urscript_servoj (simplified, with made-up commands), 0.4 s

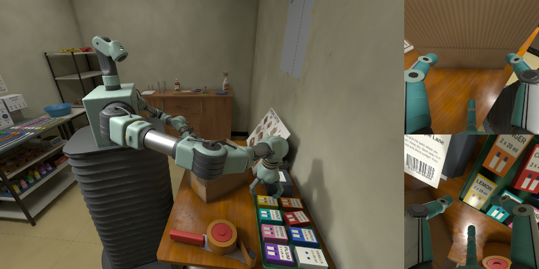R joints 79 47 -89 68 -114 90 -71, 586 -362 92, 4 14 -99, -43 -89 -15, 79, tips 0 -47 147, 41 24 147, -42 24 147. L joints 33 43 -62 129 -142 50 -74, 382 3 101, 26 -81 -53, -74 -52 43, 135, tips 0 75 147, 66 -38 147, -65 -38 147. Torso joints 349. Base. Camera 182 -881 662, 23 87 -44, 96 -27 -3
right: servoj([1.3825, 0.8259, -1.5469, 1.1878, -1.9959, 1.5779, -1.2418])
right: rq_move(113)
right: set_thumb([0.000, -0.047, 0.147])
right: set_index([0.041, 0.024, 0.147])
right: set_middle([-0.042, 0.024, 0.147])
left: servoj([0.5767, 0.7567, -1.0753, 2.2543, -2.4819, 0.8745, -1.2954])
left: rq_move(13)
left: set_thumb([0.000, 0.075, 0.147])
left: set_index([0.066, -0.038, 0.147])
left: set_middle([-0.065, -0.038, 0.147])
set_torso([0.349])
set_base([0.000, 0.000, 0.0000])

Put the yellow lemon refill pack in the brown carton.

right: servoj([1.4415, 0.7523, -1.6710, 1.1469, -2.1378, 1.4796, -1.6076])
right: set_thumb([0.000, -0.048, 0.147])
right: set_index([0.041, 0.023, 0.147])
left: rq_move(12)
left: set_middle([-0.065, -0.038, 0.146])
set_base([0.000, 0.000, 0.0004])
